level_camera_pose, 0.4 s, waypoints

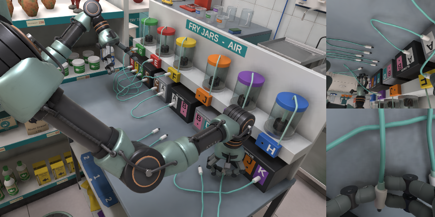R 250 643 524, 4 100 -2, -96 4 26, 6, tips 0 -13 128, 12 10 129, -12 11 130. L -131 447 907, 55 75 -37, 56 0 83, 126, tips 0 75 146, 12 -74 146, -12 -74 147. Base. Camera 1516, 4 59 81, 100 -7 0
R562661381504600498404504526006t500500500i500500500m500500500 L467612477555575463556500583126t500500500i500500500m500500500 B500500500

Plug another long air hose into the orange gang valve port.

R567659380511599495415512551000t500515490i500488493m500487493 Li500499500
